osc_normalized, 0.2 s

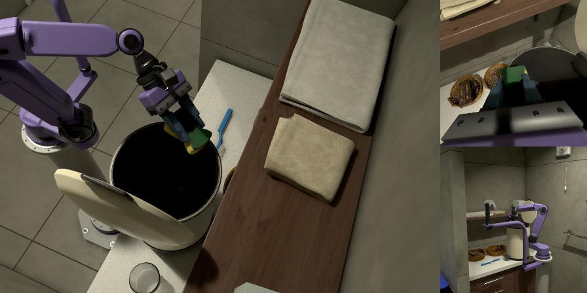R 432 38 398, 72 -25 -65, -30 -95 4, 38. Camera 580 -294 1039, -10 44 -89, 92 38 9

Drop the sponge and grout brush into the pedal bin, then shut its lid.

[-0.010, -0.260, -0.103, 0.016, 0.083, -0.020, 0.27]
